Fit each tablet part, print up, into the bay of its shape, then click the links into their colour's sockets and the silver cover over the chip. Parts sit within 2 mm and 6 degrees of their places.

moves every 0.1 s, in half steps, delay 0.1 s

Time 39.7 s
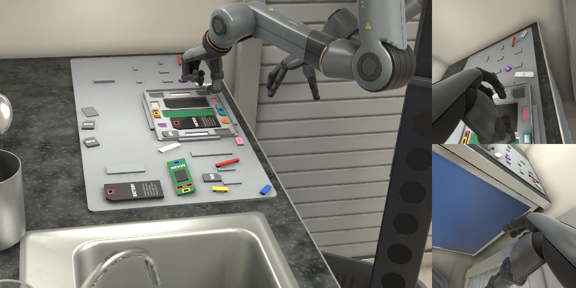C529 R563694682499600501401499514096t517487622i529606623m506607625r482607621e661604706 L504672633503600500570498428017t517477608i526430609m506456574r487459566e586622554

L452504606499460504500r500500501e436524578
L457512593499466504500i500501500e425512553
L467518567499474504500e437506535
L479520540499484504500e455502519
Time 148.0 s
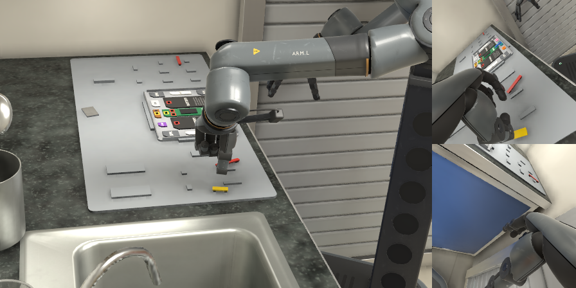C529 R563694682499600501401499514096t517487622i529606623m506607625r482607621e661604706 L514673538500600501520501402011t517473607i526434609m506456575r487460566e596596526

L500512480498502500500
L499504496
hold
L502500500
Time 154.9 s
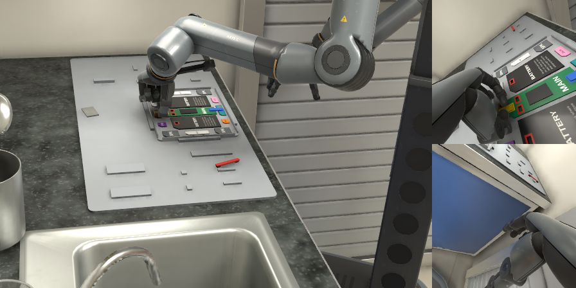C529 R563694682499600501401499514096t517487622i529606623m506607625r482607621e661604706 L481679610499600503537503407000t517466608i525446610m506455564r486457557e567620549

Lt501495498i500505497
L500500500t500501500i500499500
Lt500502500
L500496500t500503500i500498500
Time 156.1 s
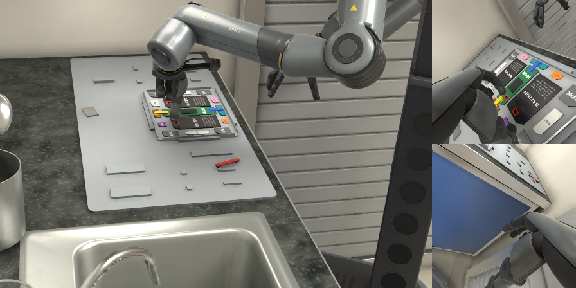C529 R563694682499600501401499514096t517487622i529606623m506607625r482607621e661604706 L493670594499600502498502400043t517494620i527413620m506456574r487459566e569610534

L553496426498554500500t500502501i500499502m500500501e504464462
L553500426498554498500
L555502426498554498500
L555500426498554498500
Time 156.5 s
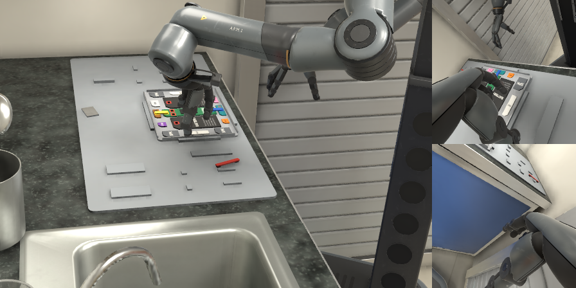C529 R563694682499600501401499514096t517487622i529606623m506607625r482607621e661604706 L505669578499600502458502409045t517496621i527412622m506456575r487459566e571602526

L553502428497554497500
L549510433496550499500
L544516440498544498500
L532520456498532498500
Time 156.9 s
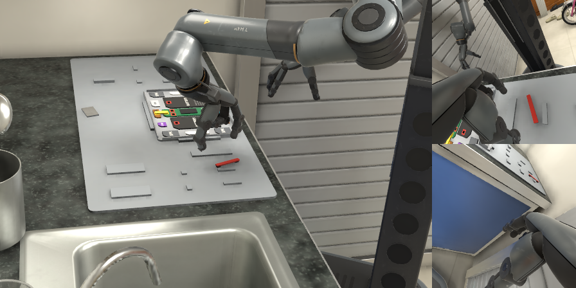C529 R563694682499600501401499514096t517487622i529606623m506607625r482607621e661604706 L515671563501600501428501431045t517496621i527412622m506456575r487459566e572594521

L520518474498520500500
L511512488
L503504495
hold
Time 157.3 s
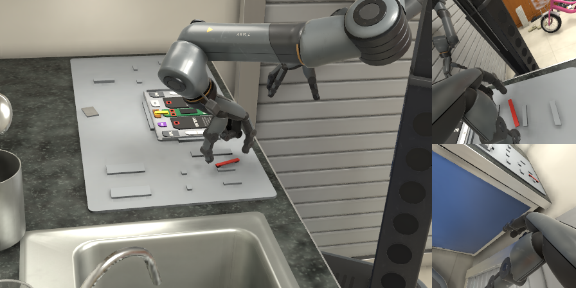C529 R563694682499600501401499514096t517487622i529606623m506607625r482607621e661604706 L518674560501600500422501437045t517496621i527412622m506456575r487459566e572593520

hold
L500520502t500498497i500503496
L502538502t500495493i500505493
L502530500t500495493i500504493
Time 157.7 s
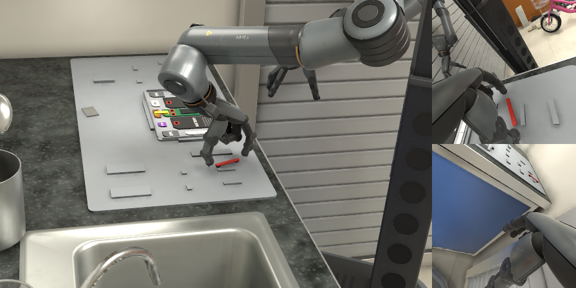C529 R563694682499600501401499514096t517487622i529606623m506607625r482607621e661604706 L518678560501600500422501437041t517493618i527416618m506456575r487459566e572595521

L500514500t500495493i500504493
Lt501494493i500504493
Lt500494495i499505495
Lt500495496i500505497
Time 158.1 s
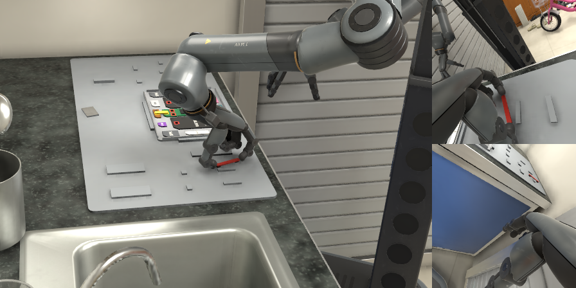C529 R563695682499600501401499514096t517487622i529606623m506607625r482607621e661604706 L518680560501600500422501437031t518486609i527422610m506456575r487459566e572596522

Lt500495498i500505499
Lt500500501i500501500
Lt501498500i500504499m500500499r500500499
L500496500t501496500i500506498m500500497r500500497
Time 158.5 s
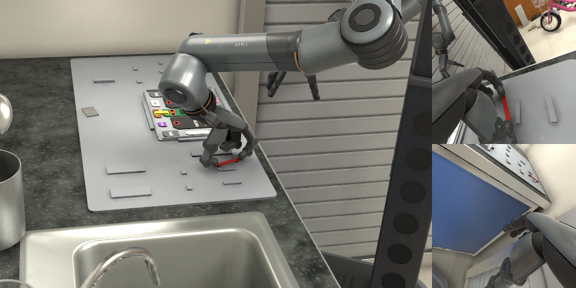C529 R563694682499600501401499514096t517487622i529606623m506607625r482607621e661604706 L518680560501600500422501437029t517485609i527423609m506456575r487459566e572596522

L498490502500498500500
L491480514500488498500t500495499m500500497r500500497
L481474531500476498500m500500497r500500497
L464474554500458498500m500500497
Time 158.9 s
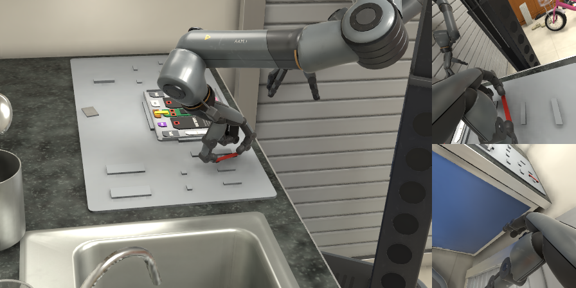C529 R563694682499600501401499514096t517487622i529606623m506607625r482607621e661604706 L516676563502600500428501430029t517485609i527423609m506456571r487459562e572596522

L452480571500442498500m500500497r500500497
L443488584501432496500
L439496591499428496500m500500497r500499497
L439500593499426496500
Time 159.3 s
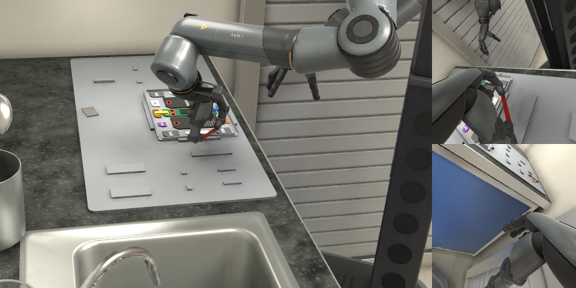C529 R563694682499600501401499514096t517487622i529606623m506607625r482607621e661604706 L504673580505600500469502405029t517485609i527423609m506456567r487459559e571604528

L439500593498426498500e504548548
L442506586498430498500m500500497r500499498e503548552
L450512577498438498500e501542551
L463518555498456500500e501532543
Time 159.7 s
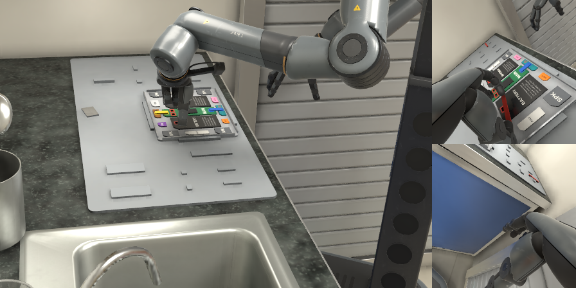C529 R563694682499600501401499514096t517487622i529606623m506607625r482607621e661604706 L492675599508600501521500402029t517485609i527423609m506456564r486458557e570613539

L476518536498472500500
L490514516500486500500
L499504506500496502500
hold
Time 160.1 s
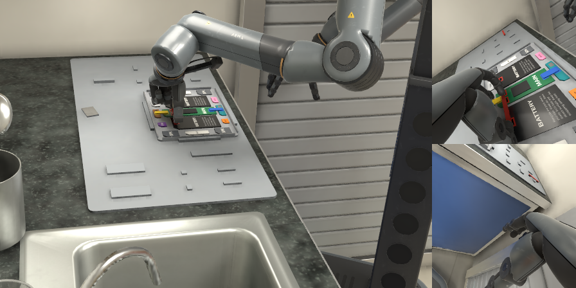C529 R563694682499600501401499514096t517487622i529606623m506607625r482607621e661604706 L489677604508600501533499406029t517485609i527423609m506456563r486458556e570616543

hold
L500506500501500494500
L500508500502500490500
L498506500502500492500
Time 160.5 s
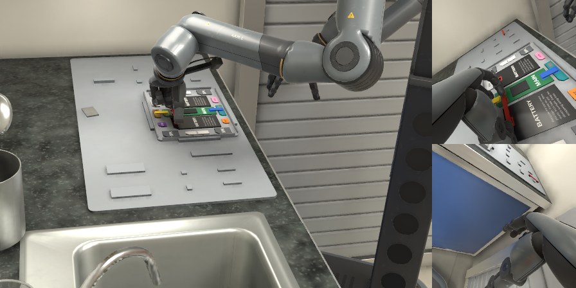C529 R563694682499600501401499514096t517487622i529606623m506607625r482607621e661604706 L489678604511599502533498406029t517485609i527423609m506456563r486458556e569617543

L498504500
L500504498
hold
hold
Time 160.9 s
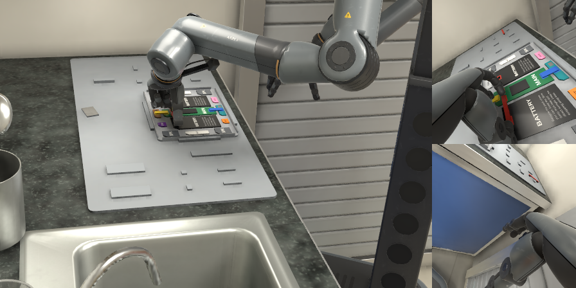C529 R563694682499600501401499514096t517487622i529606623m506607625r482607621e661604706 L489679604513599502533498406029t517485609i527423609m506456563r486458556e568617544

L502500498
L502502500
hold
L500502500
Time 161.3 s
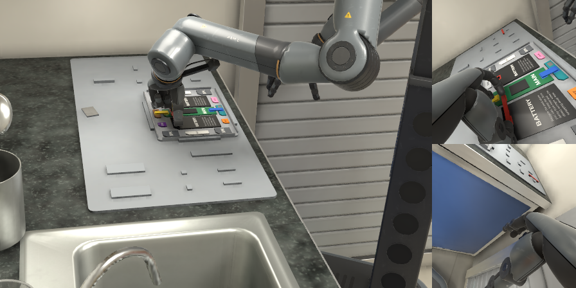C529 R563694682499600501401499514096t517487622i529606623m506607625r482607621e661604706 L489679604513599502533498406029t517485609i527423609m506456563r486458556e568617544

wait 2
L500506500t502490498i499510497m500499501r500500501
L500510500t503483497i499516495m500499502
L500514500t503480495i499519493m500499501
L500518500
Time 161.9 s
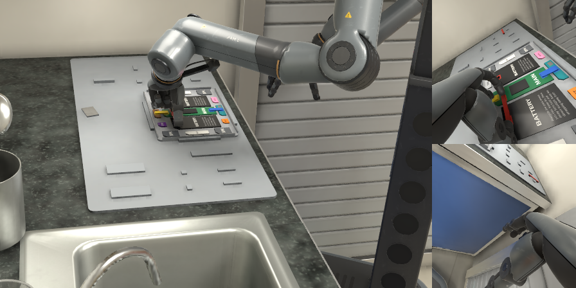C529 R563694682499600501401499514096t517487622i529606623m506607625r482607621e661604706 L489679604512599502533498406030t517485608i527423609m506455565r486458557e568617544

L500522500t503479495m500500499r500500499
L500526498t502479495
hold
L500522498
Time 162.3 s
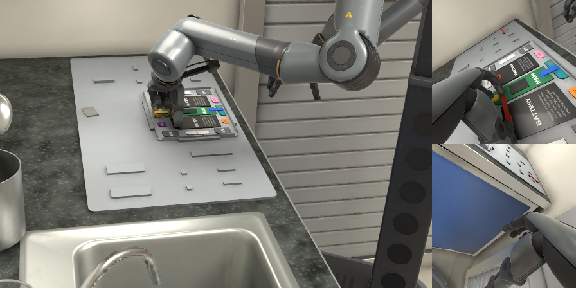C529 R563694682499600501401499514096t517487622i529606623m506607625r482607621e661604706 L489680604512599503533498406030t517485608i527422608m506455564r486458556e568617544

L500514498
L500506498
L500504498
hold
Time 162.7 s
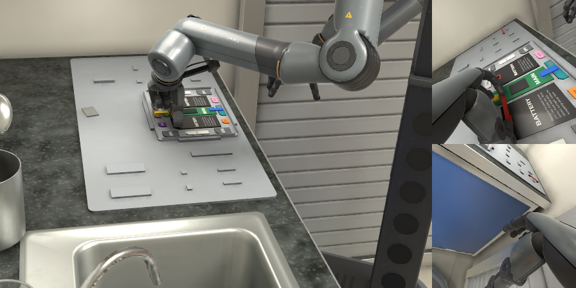C529 R563695682499600501401499514096t517487622i529606623m506607625r482607621e661604706 L489679604513599502533498406029t516485609i527423609m506455564r486458556e568617544

hold
L500502500t501489498i499510497
Lt501500500i500501500
L500500500t500501501i500499500
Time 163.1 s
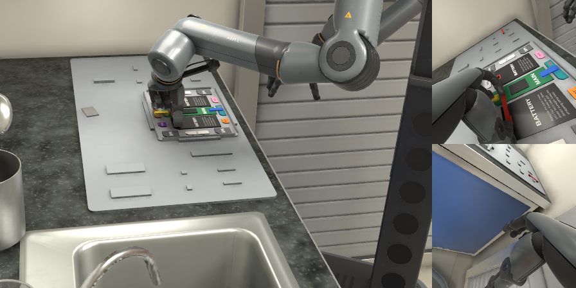C529 R563694682499600501401499514096t517487622i529606623m506607625r482607621e661604706 L489679604513599502533498406029t516485609i527423609m506455564r486458556e568617544

Lt500502503i500498502
L500496500t500502503i500497504
L500490502t500503504i500497505
L500484518t500509510i501492511m500501504r500501504
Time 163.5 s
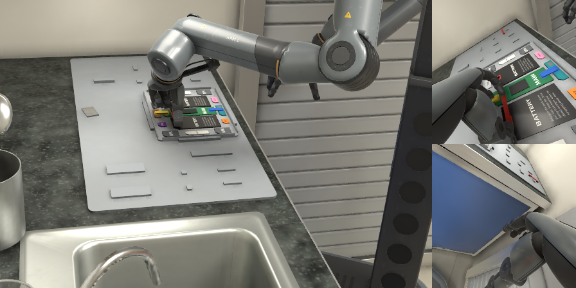C529 R563694682499600501401499514096t517487622i529606623m506607625r482607621e661604706 L489679604513599502533498406032t516486611i527420612m506455564r486458556e568616543

L500476539502502502500t500508509m500501507r500502506
L497472571501502504500i500495506m500501507r500502507
L497472598499502504500t501501502m500500506r500501506
L498474614499502504500m500500504r500500504
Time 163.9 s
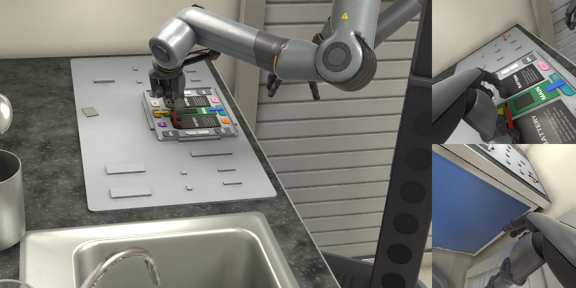C529 R563694682499600501401499514096t517487622i529606623m506607625r482607621e661604706 L489674615511599502533499405044t516495621i527412622m506456571r487460563e564619548

L496478622499502506500m500500503r500500503e467526565
L495488624499502506500e468524573
L497494624501502506500e465518576
L497498624501504506500e465514578
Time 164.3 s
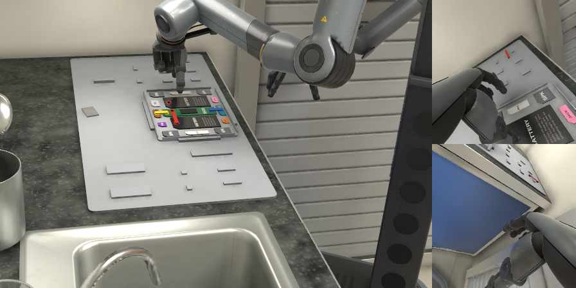C529 R563694682499600501401499514096t517487622i529606623m506607625r482607621e661604706 L488670641508600501531499405044t517495621i527412622m506457574r487460567e556624563

L497500626501504506500
L497500626499502506500
L497500624499502506500e446488568
L500506615501502506500e434476549
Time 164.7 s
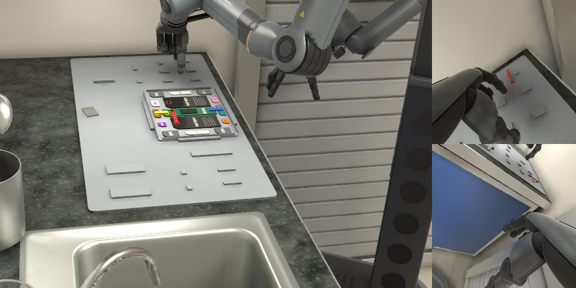C529 R563694682499600501401499514096t517487622i529606623m506607625r482607621e661604706 L487670669504600500529499404044t517495621i527412622m506457575r487460567e546624581

L497514598501502504500e439474546
L497518571501502504500e455478537
L498520545e469482522
L500514518e484490507
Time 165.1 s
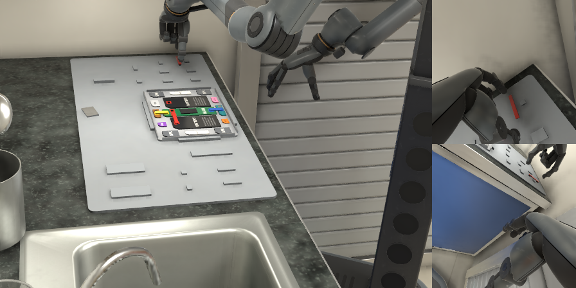C529 R563695682499600501401499514096t517487622i529606623m506607625r482607621e661604706 L486672687501600499527499404044t517495621i527412622m506456575r487460567e537619588

hold
L500500498
hold
L500504500t500499497i500503496
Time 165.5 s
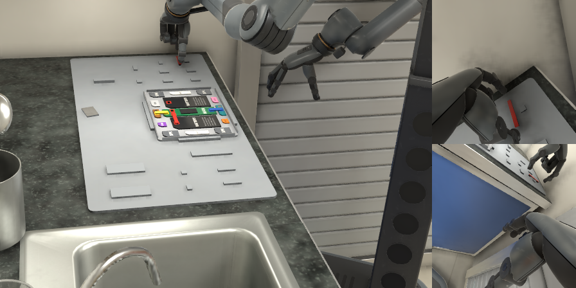C529 R563694682499600501401499514096t517487622i529606623m506607625r482607621e661604706 L486674690500600500527500404044t517495621i527412622m506456575r487460567e535618589

L500522500t500496493i499505493e493496496
L500538500t500496493i500505493e486492497
L496528499t500495493i500504493e490494498
L498514500t500495493i500505493e498498500
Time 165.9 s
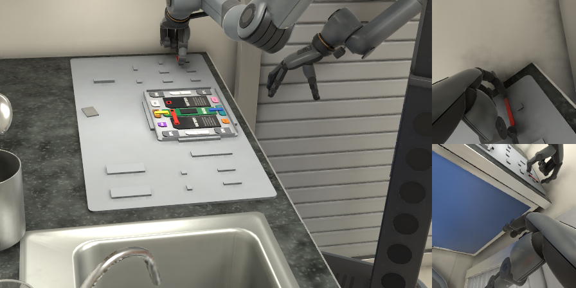C529 R563694682499600501401499514096t517487622i529606623m506607625r482607621e661604706 L486679690500600499527499404037t517491614i527418615m506456575r487460567e533617589

Lt500495494i500505495
Lt500495496i499505497
L502500500500498500500t500495498i499504499
L500500500t500499500i500501500
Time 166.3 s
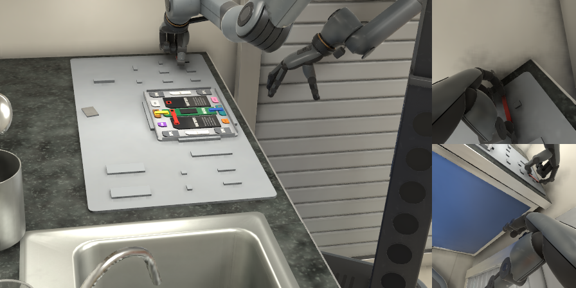C529 R563694682499600501401499514096t517487622i529606623m506607625r482607621e661604706 L486680690500600500527500404029t517485608i527423609m506456575r487460567e533617589

Lt501498500i500504499m500500499r500500499
Lt501496499i500506498m500500497r500500497
L500494500
L501488496m500500497r500500497
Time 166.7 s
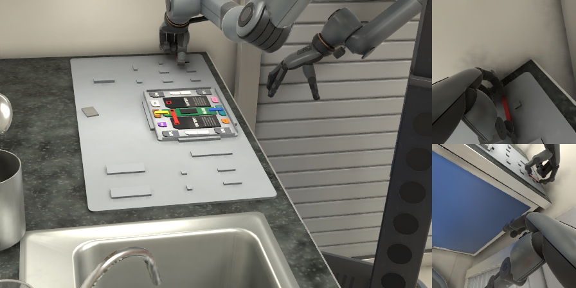C529 R563695682499600501401499514096t517487622i529606623m506607625r482607621e661604706 L486680690500600500528500404029t517485608i527423609m506456573r487460565e533617589

L500482482m500500497r500500497e508506481
L498478461m500500497r500500497e512508464
L499476430500498498500
L499478403501498496500m500500497r500500497
